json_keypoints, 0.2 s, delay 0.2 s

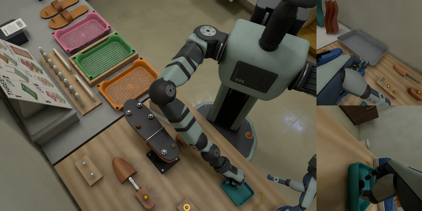R 444 104 25, 35 27 -90, -24 95 20, 16, tips 14 19 104, 13 58 105, 5 37 55, -9 36 49. L 529 157 355, 24 -75 -61, -78 -52 33, 81, tips 13 10 103, 18 -89 104, 3 -89 105, -11 -90 102. Base. Camera 775 -75 1093, -43 -21 -88, -43 90 0
{"right": {"points": [402.5, 71.1, 132.8, 448.3, 86.5, 21.4, 439.6, 120.8, 28.5], "thumb": [13.6, 18.9, 104.3], "index": [13.5, 58.2, 105.3], "middle": [5.3, 36.9, 55.3], "ring": [-8.6, 35.9, 48.6]}, "left": {"points": [500.1, 246.8, 428.7, 489.9, 130.1, 372.0, 568.8, 182.9, 338.5], "thumb": [12.6, 10.3, 103.3], "index": [17.8, -89.0, 104.3], "middle": [3.4, -89.5, 105.3], "ring": [-10.6, -90.1, 102.1]}, "base": [0.0, 0.0, 0.000]}

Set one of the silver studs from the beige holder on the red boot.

{"right": {"points": [403.4, 68.2, 147.7, 450.0, 80.6, 35.8, 439.8, 120.9, 44.0], "thumb": [13.1, 14.9, 104.2], "index": [13.0, 64.1, 105.0], "middle": [5.3, 36.4, 60.8], "ring": [-8.6, 34.3, 54.9]}, "left": {"points": [500.3, 246.8, 428.5, 490.1, 130.1, 371.9, 568.9, 182.9, 338.3]}, "base": [0.1, 0.1, 0.000]}
